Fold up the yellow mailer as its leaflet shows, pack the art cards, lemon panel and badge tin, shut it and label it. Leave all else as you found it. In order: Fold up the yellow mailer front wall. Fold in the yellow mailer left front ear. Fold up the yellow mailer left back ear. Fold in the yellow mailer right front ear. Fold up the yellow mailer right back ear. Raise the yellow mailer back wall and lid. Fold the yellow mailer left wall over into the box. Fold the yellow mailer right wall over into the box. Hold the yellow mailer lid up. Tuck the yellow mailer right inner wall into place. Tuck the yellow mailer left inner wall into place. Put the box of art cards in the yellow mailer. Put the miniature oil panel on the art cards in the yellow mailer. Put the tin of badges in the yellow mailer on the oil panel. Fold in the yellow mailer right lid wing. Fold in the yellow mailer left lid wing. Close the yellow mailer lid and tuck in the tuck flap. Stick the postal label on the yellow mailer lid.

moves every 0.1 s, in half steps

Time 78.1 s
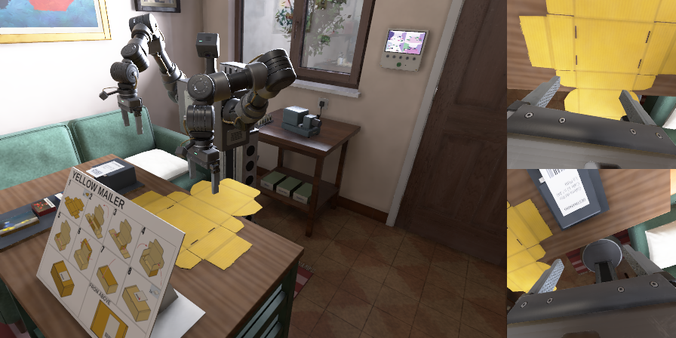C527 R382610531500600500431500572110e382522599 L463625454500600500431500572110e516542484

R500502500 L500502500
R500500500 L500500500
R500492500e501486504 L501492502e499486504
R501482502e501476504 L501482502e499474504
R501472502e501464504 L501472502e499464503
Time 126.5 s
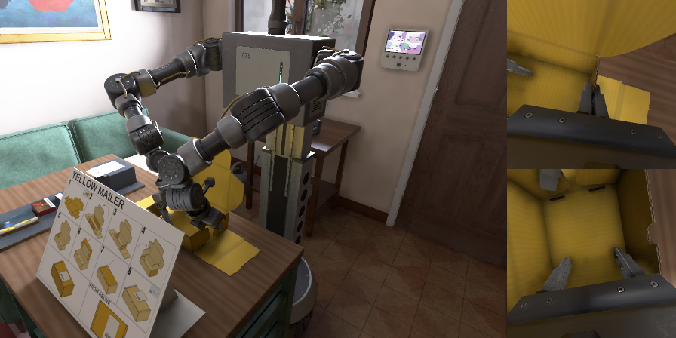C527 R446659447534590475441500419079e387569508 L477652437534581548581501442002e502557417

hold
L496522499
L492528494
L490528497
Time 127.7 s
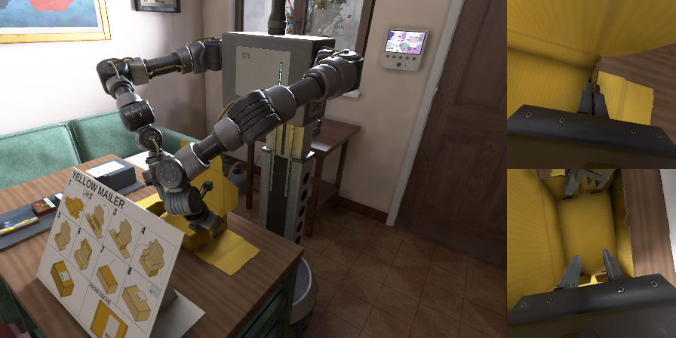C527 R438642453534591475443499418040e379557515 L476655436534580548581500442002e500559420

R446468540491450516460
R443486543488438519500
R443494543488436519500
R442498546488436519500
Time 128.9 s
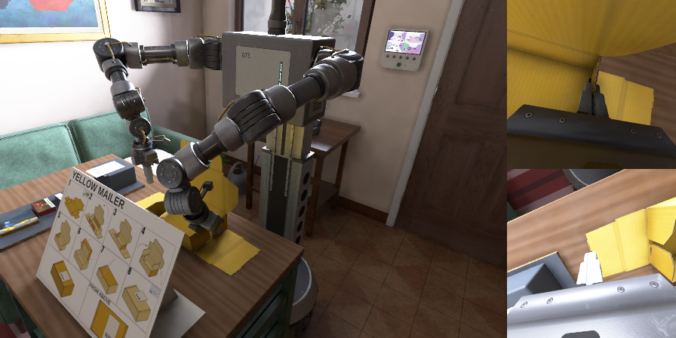C527 R406648493507600496574492433000e370544535 L476655436534581548581500442002e500559420

R483586531509480520500e511558477
R495574510506494511500
R499548498504498505500
R504522494
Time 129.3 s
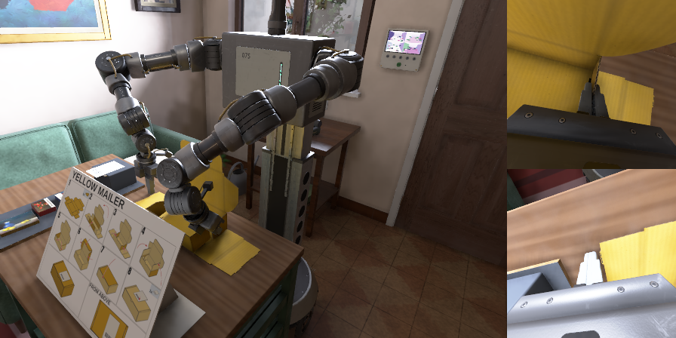C527 R405660496500600501578501438000e372554531 L476655436534581548581500442002e500559420

R511510490
R516510486
R520508485499500496500
R520504485496500495500
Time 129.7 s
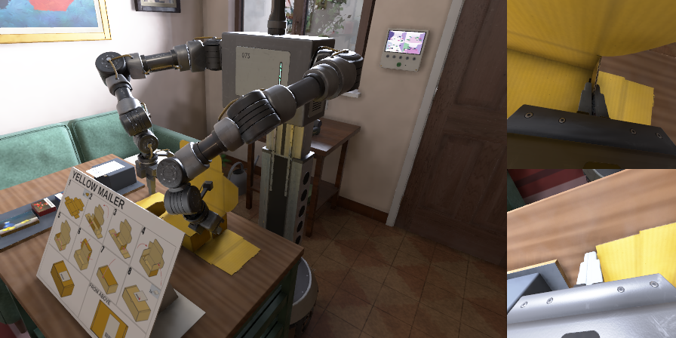C527 R406660495499600501578501437000e373554528 L476655436534581548581500442002e500559420

R511498490495500493500
R509490490495500491500
R509484490495500491500
R511480490492500490500
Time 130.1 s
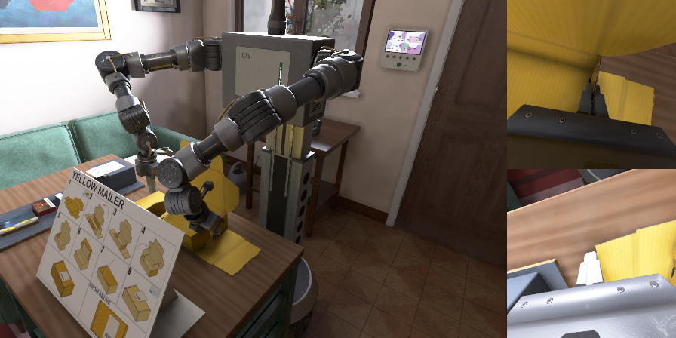C527 R407658494503600498578497438000e372553531 L476655436535581548581500441002e500559420

R512476487490500489510
R512476487488500485508
R516478486487500481516
R523480481483500476500
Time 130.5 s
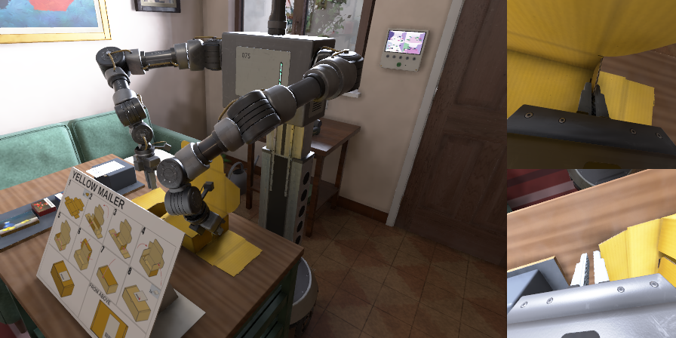C527 R408653493512599491577485438014e370551538 L477655435536581547581499441003e500559420

R531480474477500472518
R539486467473500465500
R547494464469500460515 L488510508501496504506
R537498468465500455500e499528568 L494510500501496502506
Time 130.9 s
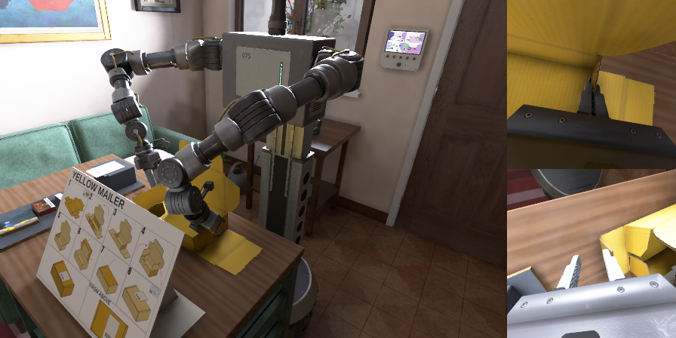C527 R415650488535590473570455444042e368554552 L477655436535581548581500441003e500559420

R536500468462500452515e502532561
R537504468462502452500
R537508466466502457507
R534508469474500467500
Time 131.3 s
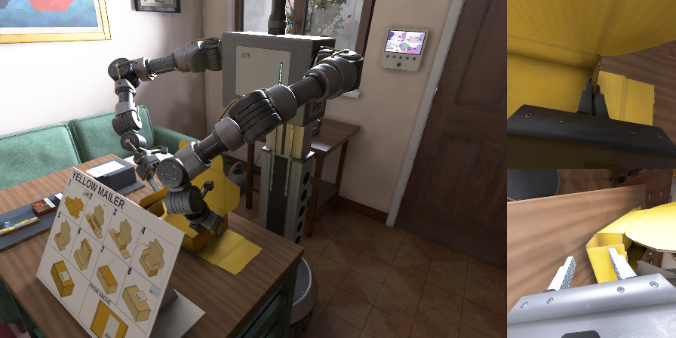C527 R423650481560564452550423459062e369563561 L476655436534581548581500442002e500559420

R532506472482500479500
R527502476
R522498479499500496492
R521486482508496497500 L496510501
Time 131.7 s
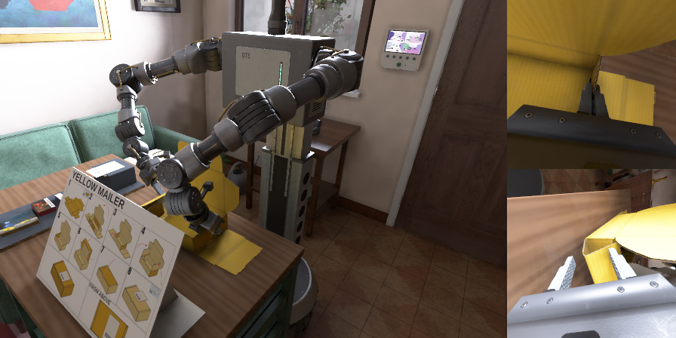C527 R428650477565557450544418464062e371569559 L476655436535580548581500442002e500559420

R525476481513494495485
R529472479524490496500
R531474481533484497497
R529478479542482500500
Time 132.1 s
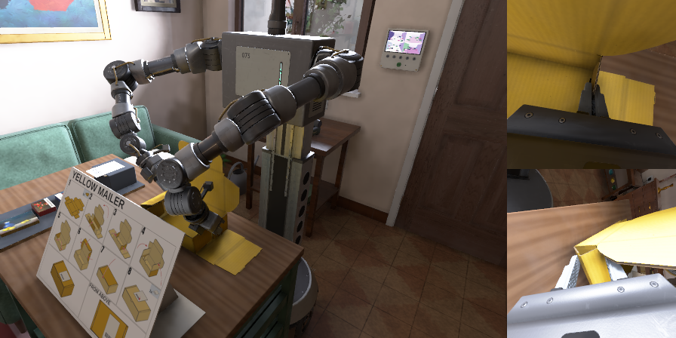C527 R434643473570563467546424453046e370564549 L476655436534580548581500442002e500559420

R525486481551480506500
R522496484557478512500
R518504485560476515506e551448342
R514512486558476516500
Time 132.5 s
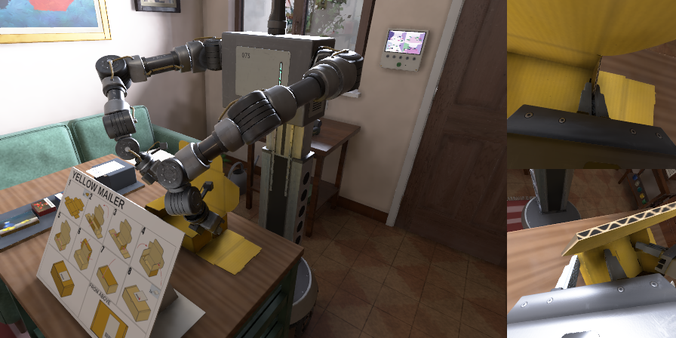C527 R438642470567574506559451436045e376556521 L476655436534580548581500442002e500559420

R511518488555478517509
R507524491548482517500
R502524493539484516500
R499518496523490511500
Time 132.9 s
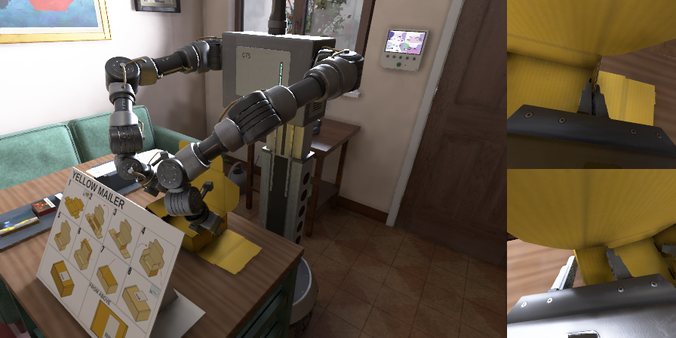C527 R440646468558573535570476433055e394554494 L476655436534580549581500442002e500559420

hold
hold
hold
R493518487501494502500
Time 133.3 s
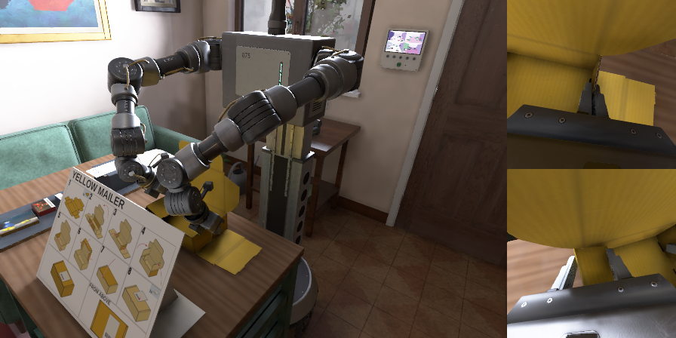C527 R440647468556573539572480434055e397554491 L476655436534581548581500442002e500559420

R490530476501488502497
R493534479501488504500
R497532491504494505500
R499532496502498506500
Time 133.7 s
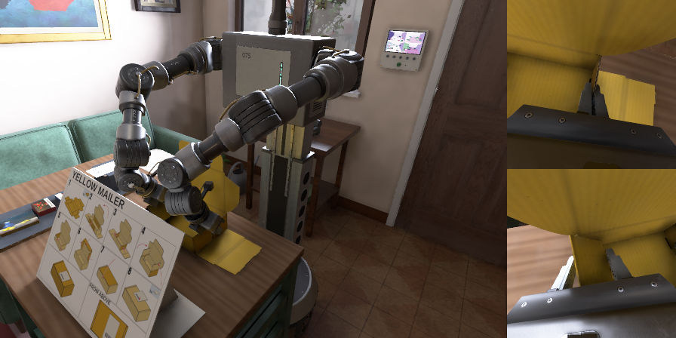C527 R439652465552573544577483438055e407557484 L476655436534581548581500442002e500559420

R499532498
R500528500500500500510
R503530501
R504532501
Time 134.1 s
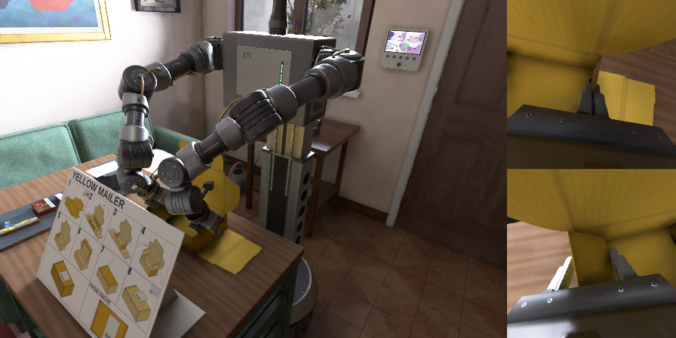C527 R439654464549576543577485439065e408558483 L476655436534581548582500442002e500559420

R502532506e509528501
R503530508506500492491e510528499
R501524508509500490483
R500510511512498492500
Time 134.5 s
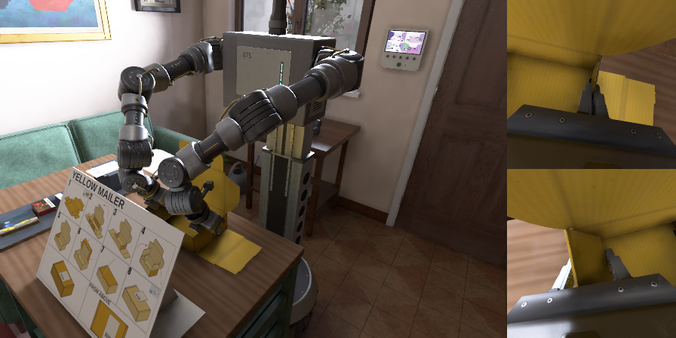C527 R438656464546579541578486439052e407560485 L476655436534581548581500442002e500559420

R499496509514496493479
R495492510517496494500
R497496510516496497490
R492498513516496503490
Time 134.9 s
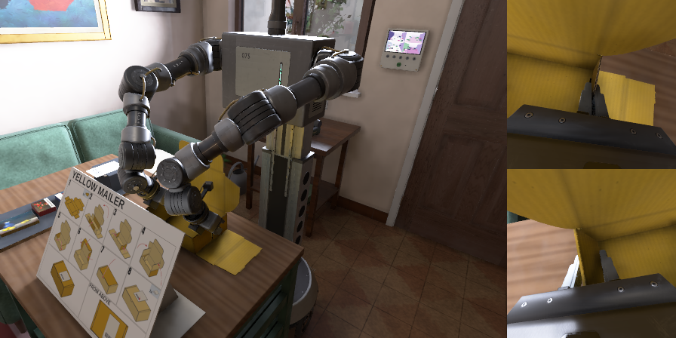C527 R436654465540578548581494442029e411558482 L476655436534581548581500442002e500559420

R491498516517496505490
R492500513513498502490
R495500510510500499490
R497500510507500495490
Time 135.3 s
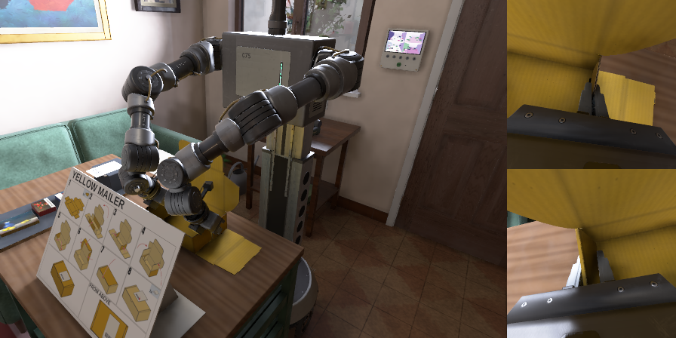C527 R435654466536577552582500443020e415558479 L476655436534580549582501442002e500559420

R498500507505500496490
R499500504505502496490
R499502504507502495491
R499508504507502495492
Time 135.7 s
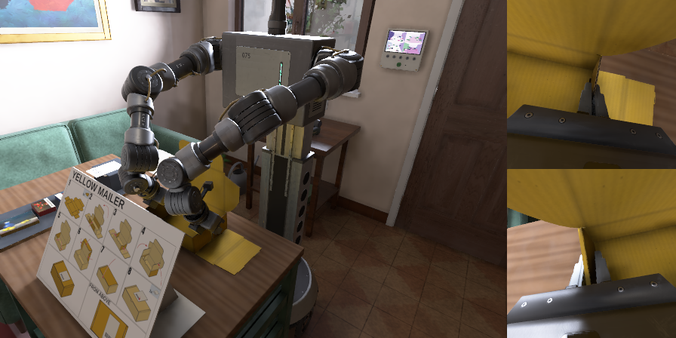C527 R435654467536577552582500443015e414558479 L476655436534581549581501442002e500559420

R501516504
R503520503505500496500
R504524505
R506530506
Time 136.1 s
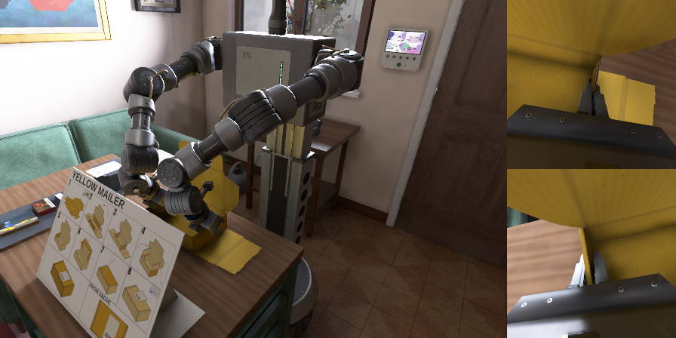C527 R434655467537577552582500442011e415559479 L476655436534581548582500442002e500559420

R506534506505500496490
R506536506
R508540506505500496497
hold
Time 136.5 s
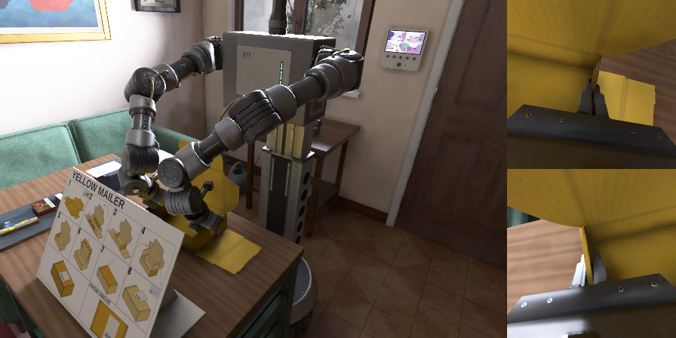C527 R434655467537577552582500442009e416559479 L476655436534581548582500442002e500560420

R496506495500500500497 L496506495
hold
hold
hold
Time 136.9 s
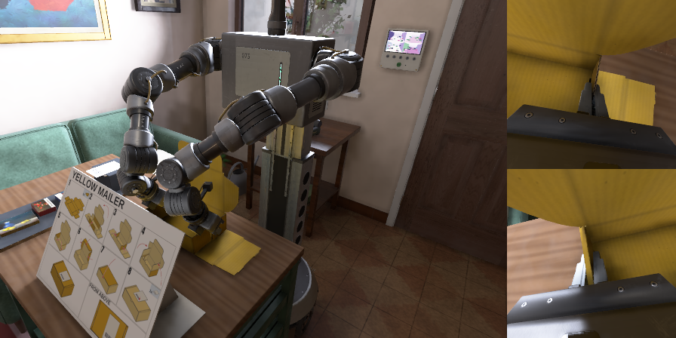C527 R434655467536577552582500443009e415558479 L476655435534581548582500442002e500559420

R501504502502500499504
R500504500502500499510 L498506501
R500504500502500499504
hold
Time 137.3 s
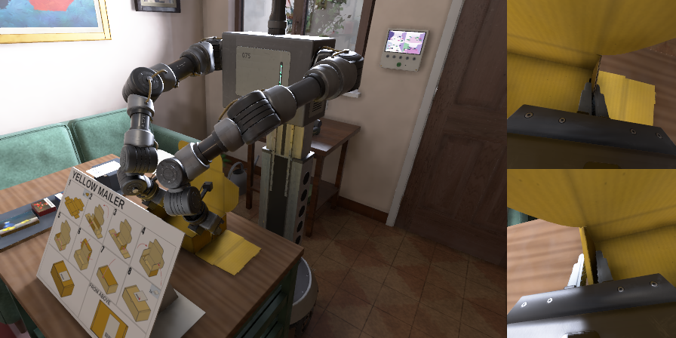C527 R434655467536577552582500442018e415558479 L476655435534581548581500442002e500559420

hold
R499508503
R504512505503500497500
R508516510507500495500
R508510510e511514496
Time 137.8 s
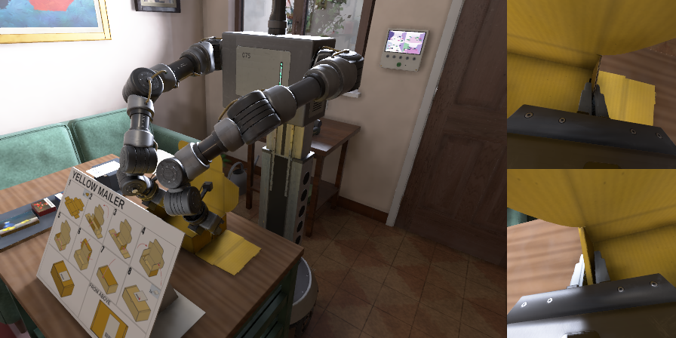C527 R434655467538577552581500442013e415559479 L476655435534581548581500442002e500559420

R507504508e508506497
R507504508e504502499
L500506500
R504506505503498497497
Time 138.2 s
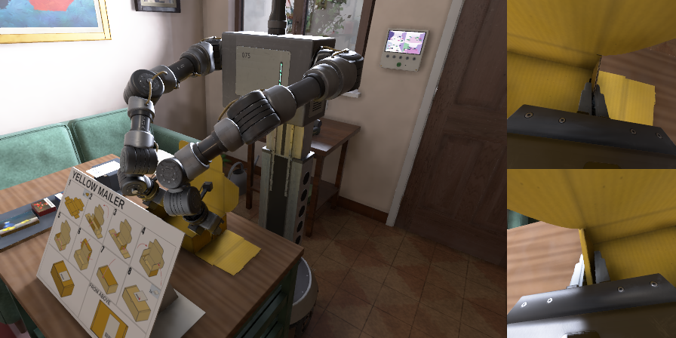C527 R435655467538576553581500442013e415560479 L476655435534581548581500442002e500559420

R503506503503498497509
hold
hold
hold
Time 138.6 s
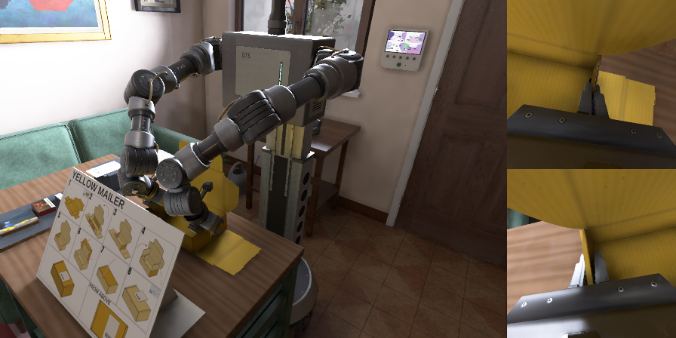C527 R435655467538576553582500442012e416560479 L476655435534581548581500442002e500559420

hold
hold
R501510502502500499494 L498506501500500500513
R499514503 L497498499
L490460491493500505500
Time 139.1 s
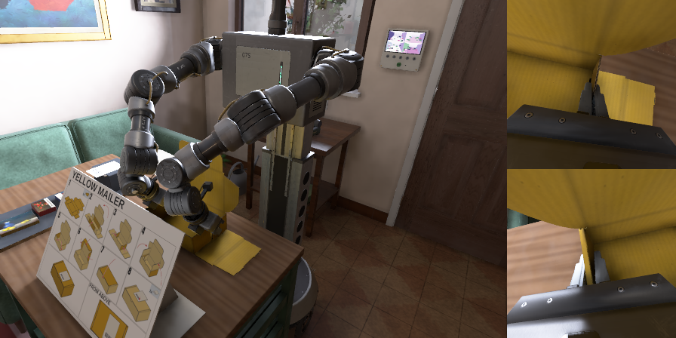C527 R434655467538576553581500442009e416560479 L476655435534581548581500442005e500559420

L489422481487500511500
L506418464483500519500
L533440456480498526485
R502514506 L564470454477496536500
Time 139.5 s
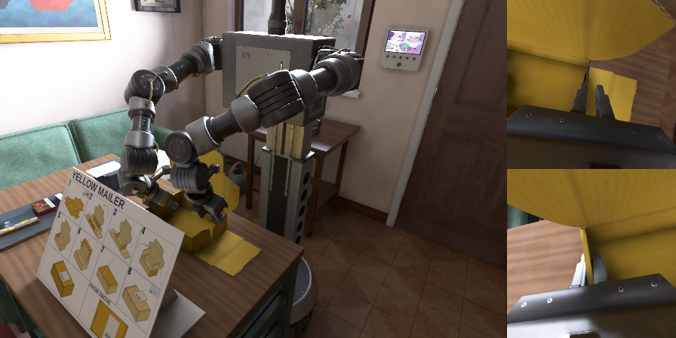C527 R435655467538576553581500442009e416560479 L478639429523590537582503442015e515543405

R505514509 L589494458476496540500
R509514514 L601516467473496533500e659484440
R511514519 L600532471472498523500e625492463
R509512520 L596546473471498514500
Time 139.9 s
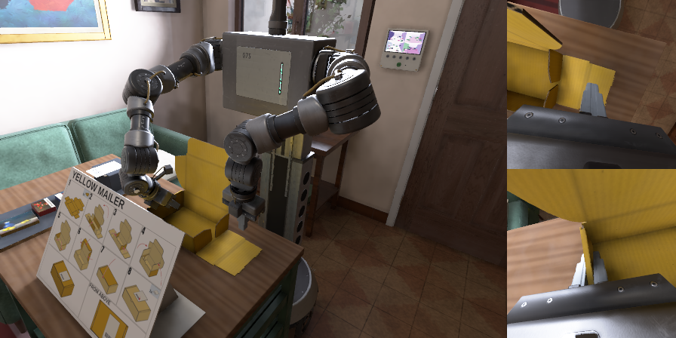C527 R436655468538576553581500442009e413560480 L498641421499598519581512443000e547540392

R506514517 L587556471473500507500
R505516513 L562576478478500497500
R505520509 L533590486482500491500e487560507
L511576494490500491500e486560507
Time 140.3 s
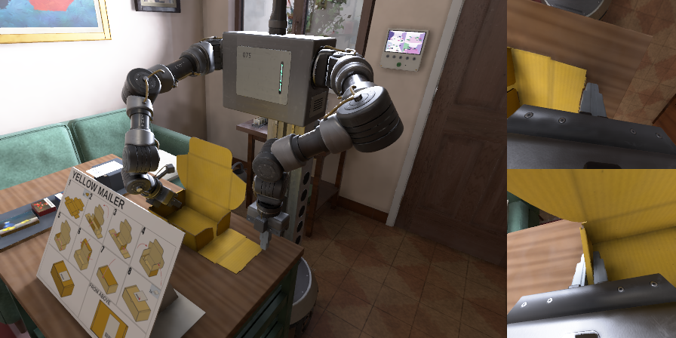C527 R436655470538576553581500442009e412560481 L512653417497600503581504442000e555550391

L500548500e496540506
L492522503
L487512507
L482512510
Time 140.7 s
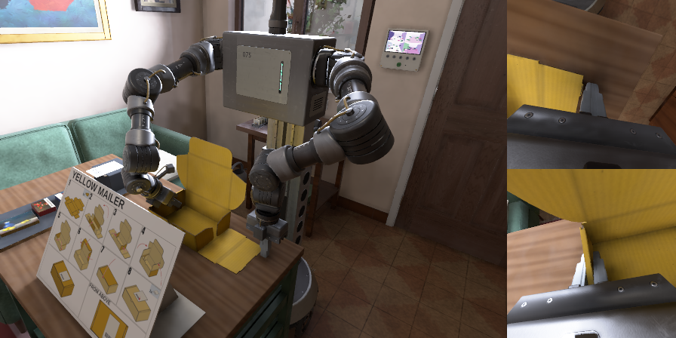C527 R436655470538576553581500442009e413560481 L512661417500600500581500442000e554556392

L477510514
L477506514503500503500
R503522508 L482500510504502505500
L486492507507500508500
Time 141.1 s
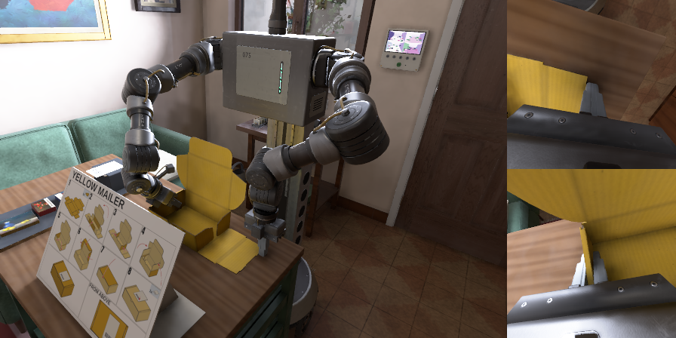C527 R436655470538576553581500442009e412560481 L511661418501600500581499442000e552556392

L486484507508500510500
L483478506508500510500
L480476509508500512510
L478476510512500515508
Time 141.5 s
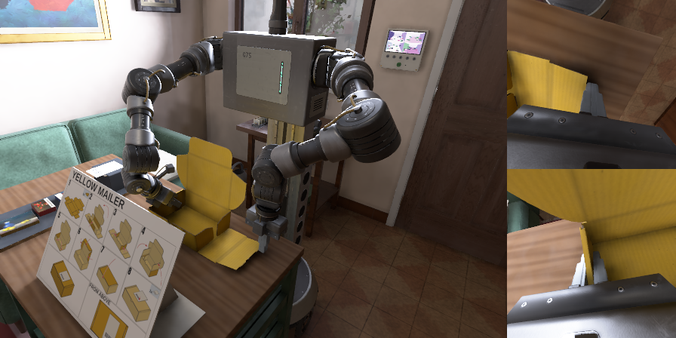C527 R436655470538576553581500442009e412560481 L511657418495600504581506442000e558554391

L477478512513502519516
L472480516516502522500
L463482521521500529524
L451486530526500538500
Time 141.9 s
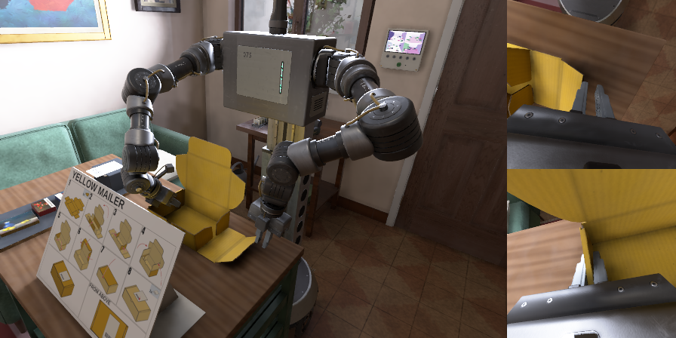C527 R436655470538576553581501441009e412560482 L509652419485598511580519443015e569552390

L443496537532500542519
L452502527534500543500
R509520501 L458500525536500549515e570540518
L460504525535500551500e556546521
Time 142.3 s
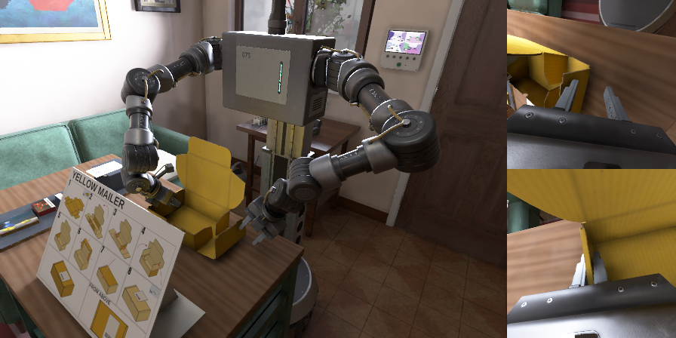C527 R436655471538576553581500441009e412560482 L499650427453581535566558453055e583561393

L458508525532500548507
L459508523525498536500
L465508521516498522500
L470504517
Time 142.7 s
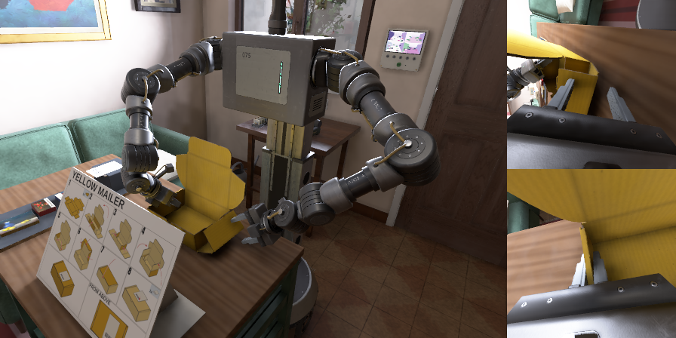C527 R436655471538576553581500441009e412560482 L491651432434559547548581466062e587572397

L476500515503500503492
L474486516504504494500
L474478517508508487485
L471472521512512479500
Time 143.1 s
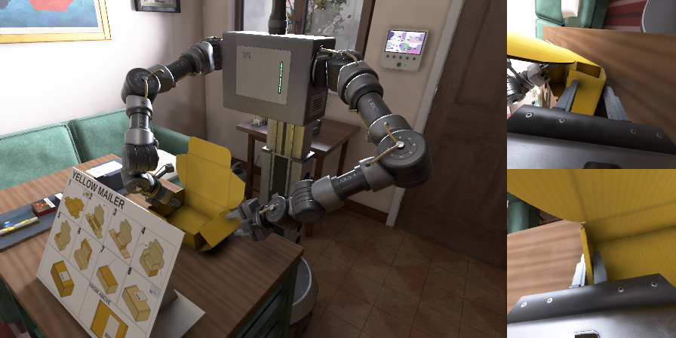C527 R436655471538576553581500441009e412560481 L486647436437558551549581468047e582571396

L471476521513514470500
L473480520511518458497
L475488519509522448500
L478496516505522441500
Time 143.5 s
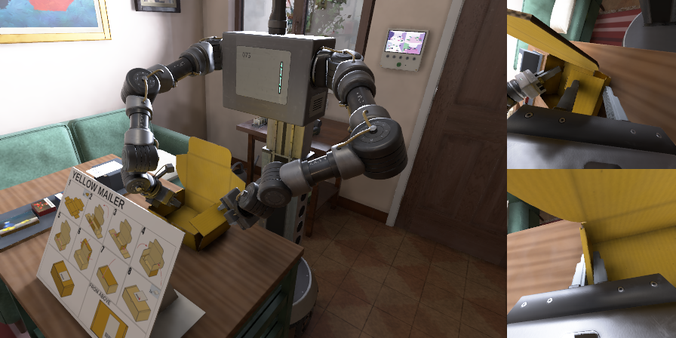C527 R436655471538576553581500441009e412560482 L481643440457566561563571468045e562563393

L481506511502522438506
L484514508502522440500
L487520505501522442509
L490524501497520450500
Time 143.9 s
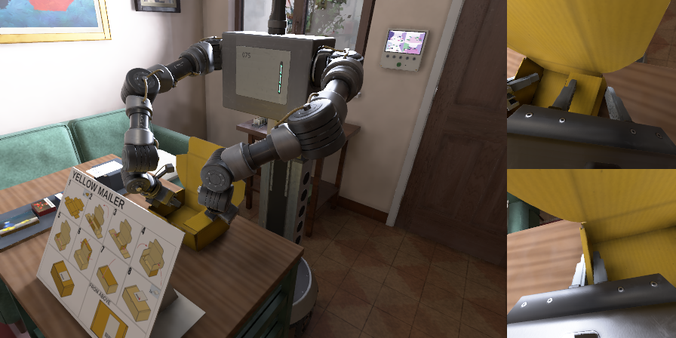C527 R436655471538576553581500441009e412560481 L478644443503574567582537456054e529557399

L493526498494516460500
L496520495495508474500
hold
hold
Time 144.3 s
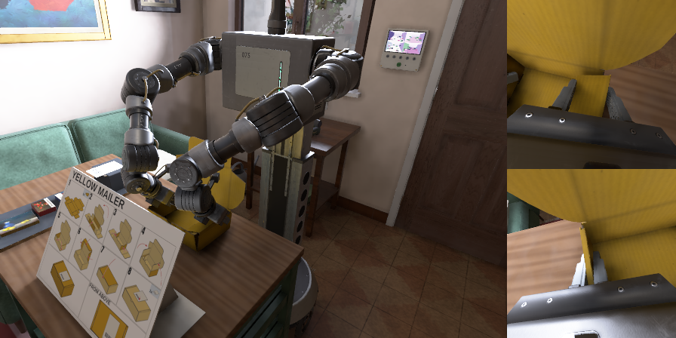C527 R436655471538576553581500441009e412560481 L476647444522573565584519449054e511556409

hold
L492518494498502501500
L485530493498504501497
L488538491497504497500
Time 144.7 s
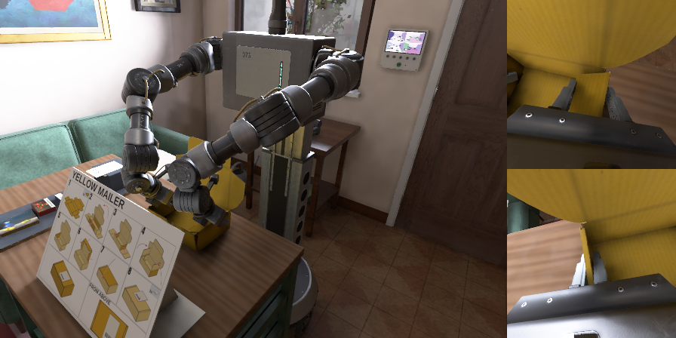C527 R436655471538576553581500441009e412560481 L475649443523573564583520448054e509558412

L494536494495502493497
L497532497
L499530498497500499504
L499530498
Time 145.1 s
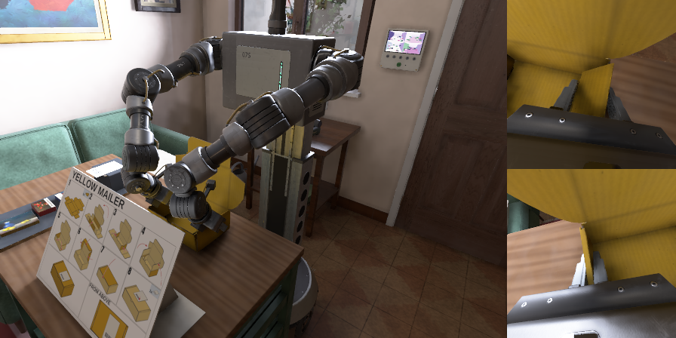C527 R436655471538576553581500441009e412560481 L475654443525575562583516447051e505561416

L500532500
L501532504
L503532503
R507520502 L506530504
